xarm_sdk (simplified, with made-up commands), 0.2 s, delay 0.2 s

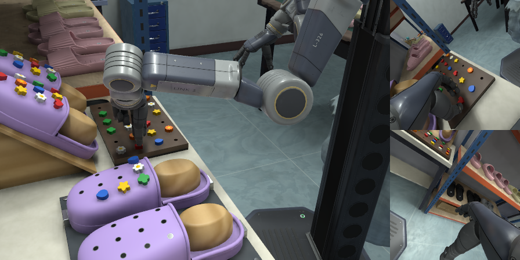R 139 -288 12, 0 0 -100, 100 0 0, 96, tips 15 -12 123, 21 106 124, 4 106 125, -13 107 122, -28 104 102. L 505 155 50, 0 0 -100, -3 100 0, 22, tips 15 -28 124, 24 -65 126, 6 -65 125, -10 -40 66, -21 -39 59. Base. Camera 456 934 523, -8 -86 -51, -100 9 1
right.set_servo_cartesian([139.3, -287.5, 12.1, 179.8, -0.1, 89.9])
right.set_gripper_position(850)
right.move_thumb(15.0, -12.0, 123.1)
right.move_index(21.1, 105.7, 124.2)
right.move_middle(3.9, 106.3, 125.3)
right.move_ring(-12.5, 106.7, 121.6)
right.move_little(-28.1, 104.4, 102.2)
left.set_servo_cartesian([504.7, 154.6, 50.0, 180.0, -0.1, -178.3])
left.set_gripper_position(196)
left.move_thumb(15.2, -28.2, 124.2)
left.move_index(23.9, -65.4, 125.6)
left.move_middle(6.2, -65.3, 125.1)
left.move_ring(-9.6, -39.9, 66.0)
left.move_little(-21.5, -39.4, 59.2)
base.move(0.0, 0.0, 0.0)

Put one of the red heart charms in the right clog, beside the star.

right.set_servo_cartesian([139.2, -287.6, 12.0, 179.9, 0.0, 89.9])
left.set_servo_cartesian([504.0, 154.7, 33.1, 180.0, -0.2, -177.3])
left.set_gripper_position(97)
left.move_thumb(15.3, -33.4, 124.2)
left.move_index(24.0, -57.2, 125.7)
left.move_middle(6.2, -58.5, 125.2)
left.move_ring(-10.4, -39.9, 66.2)
left.move_little(-21.3, -39.3, 59.2)
base.move(0.0, -0.2, 0.0)
